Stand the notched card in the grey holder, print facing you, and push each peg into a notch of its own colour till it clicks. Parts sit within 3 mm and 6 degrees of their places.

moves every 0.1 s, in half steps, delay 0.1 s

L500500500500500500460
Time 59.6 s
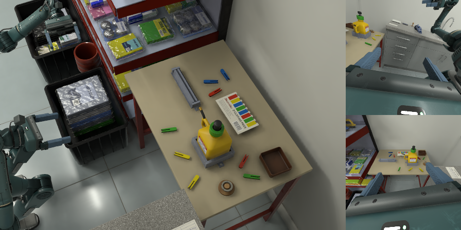C559 R419790413584533543550480416110e372830340 L392834539538511408408496461110e310867568

L498502494501496502460
L496506486501492504460
L492512474502484511460
L488516460504476514460
L482518452506472516460
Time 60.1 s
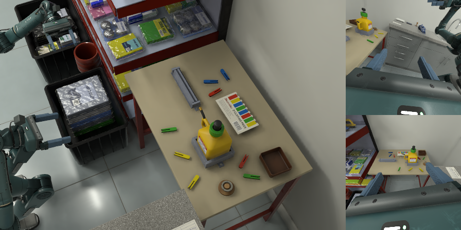C559 R419790413584533543550480416110e372830340 L390836534546515412412492453076e306870569

L481520450505470518465
L485518460504476517500
L490514471502482511500
L494508484502490506500
L498502494
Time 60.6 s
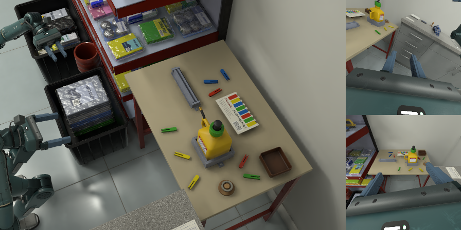C559 R419790413584533543550480416110e372830340 L387840524561525425427483434036e293871572

hold
hold
hold
R500498500e500496500 L500496500
R500490500e500488500 L500490500e500490500
R500478500e500478500 L500478500e500480500
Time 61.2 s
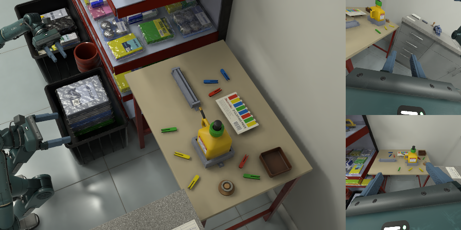C559 R419790413584533543550480416110e372829340 L387840523561526425427483434036e293871572

R500466500e501468502 L500468500e500468500
R500456500e509460506 L500456500e500460500
R500448500e518458512 L500448500e503454501
R500448500e518456512 L500448500e503452501
R500454500e504456502 L500454500e498454501
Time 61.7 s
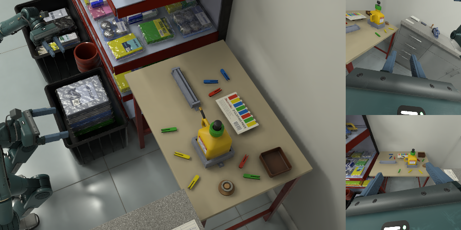C559 R419780413584533543550480416110e375821342 L387830523561526425427483434036e294862572

R500454500e500454500 L500456500e498456501
R500458500e496456498 L500460500e497460499
R500456500e501456502 L500456500e500458500
R500460500e499458498 L500458500e500460500
R500458500e501458502 L500458500e500458500
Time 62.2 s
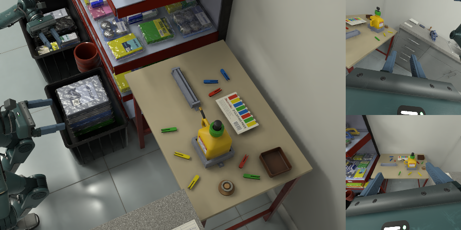C559 R419768413584533543550480416110e376809342 L387818523561526425427483434036e294850573

R500458500e501458502 L500460500e498458501
R500460500e499458498 L500460500e497460499
R500458500e499458498 L500458500e500458500
R500458500e500458500 L500458500e500458500
R500460500e496458498 L500460500e497460499
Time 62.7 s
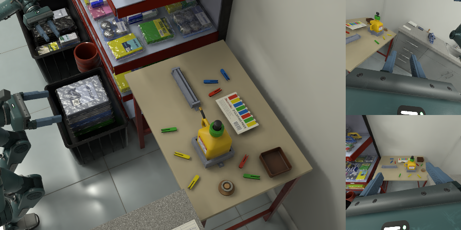C559 R419757413584533543550480416110e376798342 L387807523561526425427483434036e294838573

R500458500e496456498 L500458500e497458499
R500454500e500454500 L500454500e500456500
R500458500e500456500 L500458500e500458500
R501462502e492458496 L500462500e497460499
R500470500e476456482 L500470500e493464497
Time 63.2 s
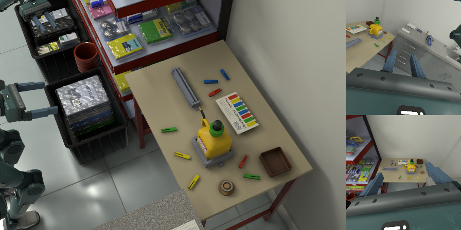C559 R419745413584533543550480416110e375786342 L387795523561526425427483434036e294827573

R498482501e478470486 L500482500e494476499
R498492501e491488494 L500492500e497490499
hold
hold
hold
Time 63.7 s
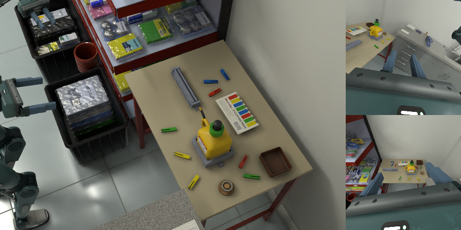C559 R419741413584533543550480416110e372780340 L387791523561526425427483434036e293821572

hold
B501499501
B503496502
B505491505
B508487508
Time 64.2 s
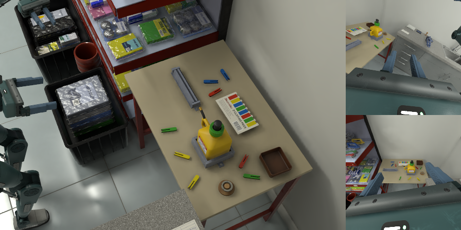C559 R419740413584533543551480416110e373780340 L387791524561526425427483434036e293821572

B511482510
B514478512
B516474515
B518472517
B520469519
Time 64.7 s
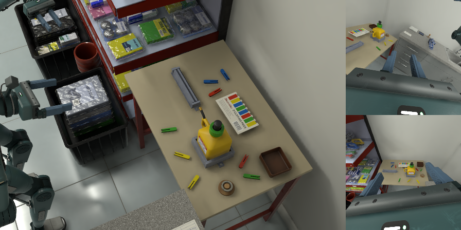C559 R431741412582533546554480418110e388780337 L394791521564526428430483431036e298821566

B521466520
B522464520
B524463521
B524463522
B524463522
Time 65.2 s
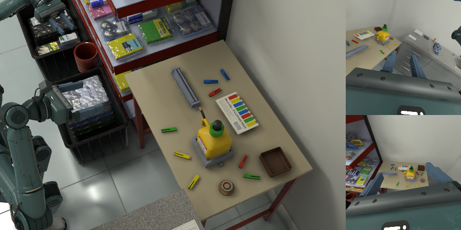C559 R452741411579533552560480423110e415780333 L407791517570526433435483426036e308821555

B523463522
B523464521
B522466520
B520469518
B518471517
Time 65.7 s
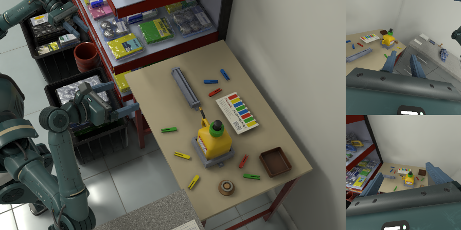C559 R475741412574533558566480428110e444780332 L422791514575526439441483421036e320821544

B516474515
B514477513
B512482511
B509486509
B507490506
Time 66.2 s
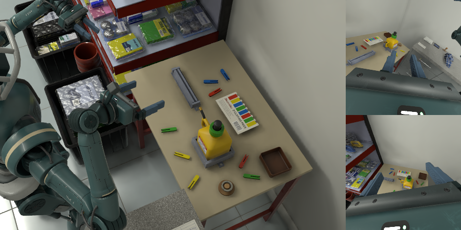C559 R491741414571533562570480431110e464780332 L432791513578526443446483418036e328821537

B504494503
B503497502
B508495505
B518489511
B529483517
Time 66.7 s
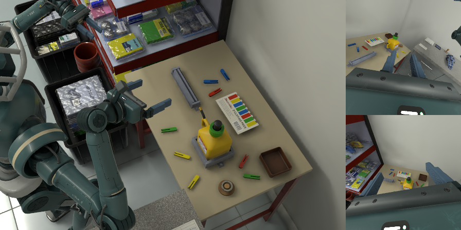C559 R495740415570533564571480433110e470780333 L434790514579526444447483417036e331821536

B538478522
B546473526
B551470529
B555468531
B556467532
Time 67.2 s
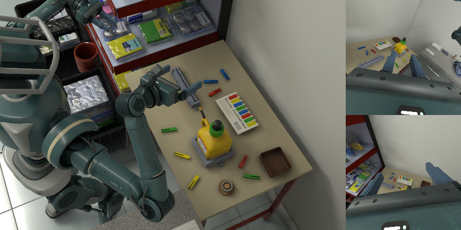C559 R518740432564533569576480439110e500780348 L450791525583526451454483413036e345821538

B557467532
B555469532
B550472529
B543475525
B537478521
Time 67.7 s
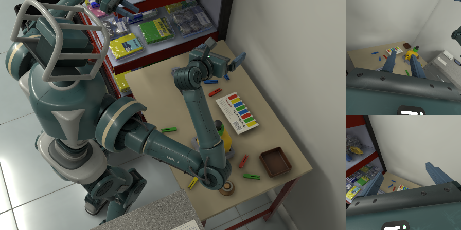C559 R550741458555533576583480448110e541780372 L470791542589526461465483408036e364821543

B528483516
B517490510
B507496505
hold
hold
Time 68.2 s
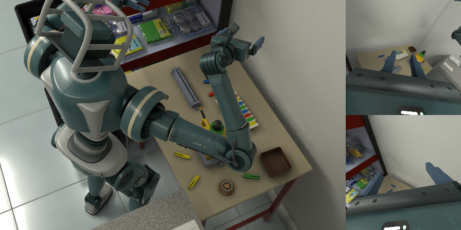C559 R562741471551533579586480453110e558780385 L479791551590526466470483406036e373821546

hold
hold
hold
hold
R504518499499500506460 L506502484498504504500
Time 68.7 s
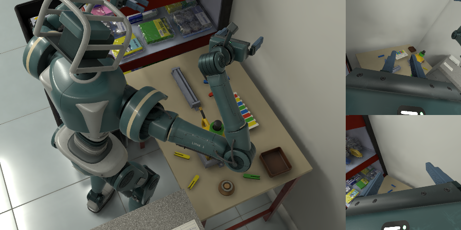C559 R561741471551533579586480453110e558780384 L478791550590526466470483406036e372821545

R507538500498500511460 L513504465497508509500
R512558499497500517460e429462394 L520504441495512513500
R515576497498502523460e419458405 L524504424494516516500
R519590497499502527460e427472424 L529506413492520520500
R524600496497502531460e443482447 L533508406492522524500
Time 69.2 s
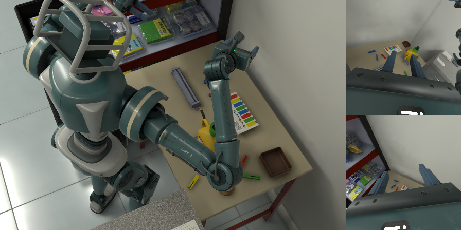C559 R565755470547541578587491452073e545773366 L483792537583533456463475411036e377820548

R525604495495502532467e455484462 L536508399491522526500
R525608495495502532500e470490477 L535508397491522526500
R524604496497502531500 L533508398491522526500
R524604496497502531500 L531506399490522524500
R524604496496502529500 L532506401490522524500
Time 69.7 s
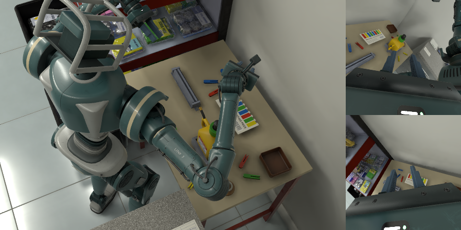C559 R571783469534556576586515451036e534770357 L492794510562546437453457422036e397815552

R524604496496502529500 L531506402491522523500
R524602496495502532500 L526504420493518519500
R524604496495502532500 L517502443495512513500
R522602497497502531500 L509502470496506508500
R522602497497502531500 L504500488
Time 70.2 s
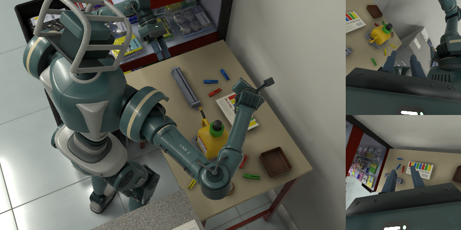C559 R577812468516567573577537449036e537770359 L499795489543551425450444434036e416812549

R523602494496502529500
R524600496496502529500
R524602496497502531500
R524602496497502531500
R522600497496502529500
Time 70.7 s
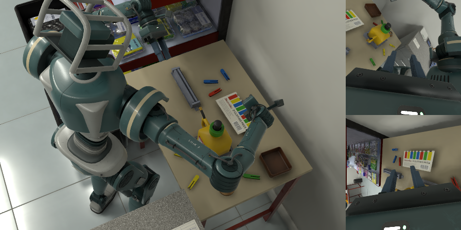C559 R583840467497571570563556446036e546776367 L499795488542550425451443434036e418812549

R522602497497502531500
R522602497497502531500
R524602496497502531500
R524600496496502529500
R524598496496502529500
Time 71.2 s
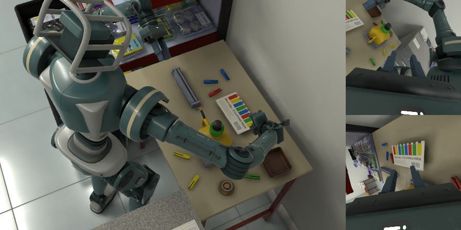C559 R589868467477570568544570443036e556787381 L499795488543550425451443434036e418812549

R518584495495502525500
R514560496497502517500
R511534498498502508500
R504512499499502503500
hold
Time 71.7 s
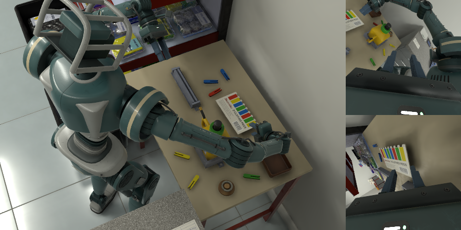C559 R592884466466567566531575441036e560802397 L499795488543550425451443434036e418812549

hold
R500502500
R497510509
R492522517498498501500
R486532526497496499500
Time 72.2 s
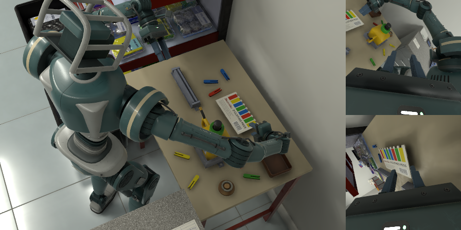C559 R592885467466567566531574441036e560802398 L499795488543550425451443434036e418812549

R484536530e502518532
R485532527
R490526524
R490518517498500501500
R495510511
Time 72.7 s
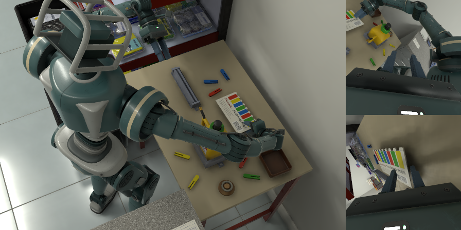C559 R588893474465568565532574441036e560807405 L499795488542550425450443434036e418812549

R499498506504500502500
R499486503511500505500
R498472504521500510500
R498460504528500513500
R498454504529500514500
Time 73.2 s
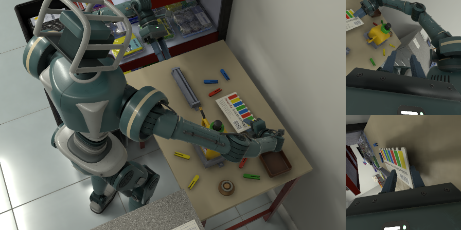C559 R587890476461559571528581448036e559810406 L499795488542550425451443434036e418812549

R501456504529500514500
R499468503522500512500
R498478501514500507500
R498488501508500504500
hold
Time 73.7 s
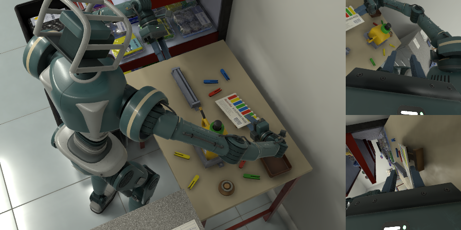C559 R587881477456539581519592465036e558813406 L499795488543550425451443434036e418812549

hold
R500500500500500500464
hold
hold
hold
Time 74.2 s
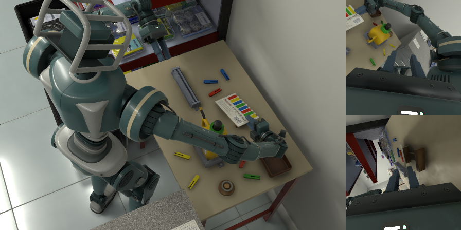C559 R587881477456538581518592466018e558813406 L499795488543550425451443434036e418812549

hold
hold
R500498500
R500486500
R500468500
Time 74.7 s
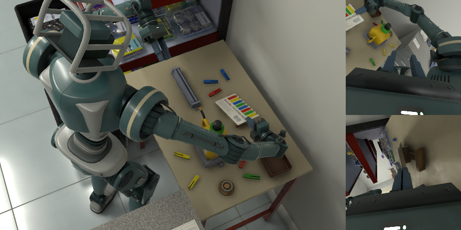C559 R587881477456538581518592466002e558813406 L499795488542550425451443434036e418812549

R500440500
R494420502502498499500
R478412500506490494500
R462414497511482491500
R446420495515476487500
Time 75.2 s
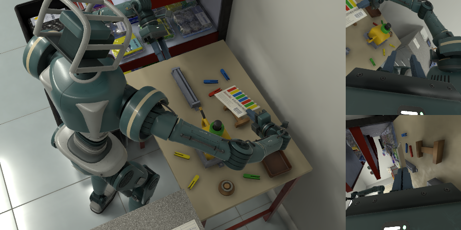C559 R584863477454538580522592469002e559801395 L499795488542550425450443434036e418812549

R433428494520472484500
R429430495520470484500
R431432494520468484500
R432432493520468484500
R432434493520470484500
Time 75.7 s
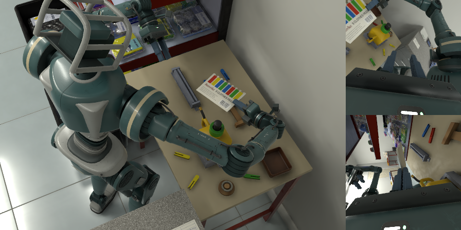C559 R566844475439532572541591494002e557791385 L499795488542550425450443434036e418812549

R432434493520470484500
R431434491520470484500
R432434493520470484500
R431434491520470484500
R431434491520470484500
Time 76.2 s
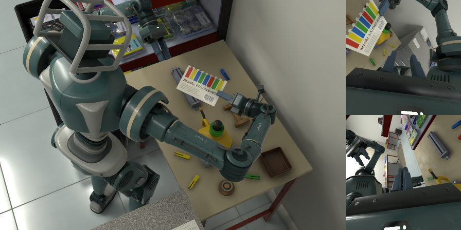C559 R548826473425530559552582524002e555784378 L499795488542550425450443434036e418812549

R434436491518470483500
R434436491519470485500
R433436490520470484500
R434436491520470484500
R438440491519472485500
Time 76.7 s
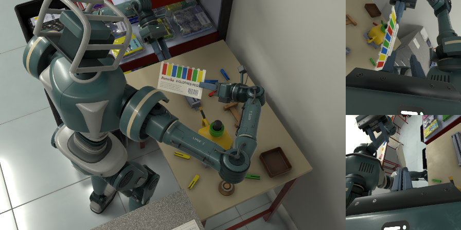C559 R530808470416534543553566552002e553780375 L499795488542550425450443434036e418812549

R451452495514478488500
R468468495510486493500
R483484497
R496496498503498501500
hold
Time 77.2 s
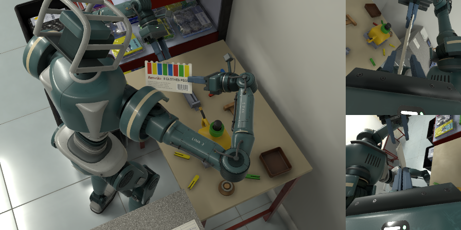C559 R521799469413537534550556566002e553780376 L499795488542550425450443434036e418812549

R501500502
L500502500501502502491
L504506488
L509510474
L513514465
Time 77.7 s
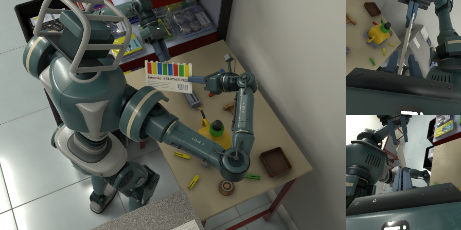C559 R521799469413537534549556566002e553780376 L500796487541551425450443434027e419811548

L514516467
L512514475
L508510483
L504504492
hold
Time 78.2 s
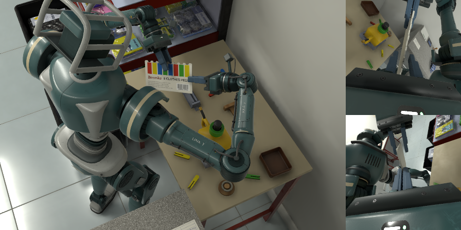C559 R521799469413537534549556566002e553780376 L502800480541551425450443434027e422813546

L500500500
L500500500500500500473
hold
hold
hold
hold
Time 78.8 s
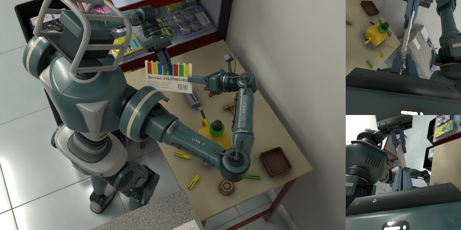C559 R521799469413537534549556566002e553780376 L503800480541551425450443434009e422813546

hold
R500500500500500500510
hold
hold
hold
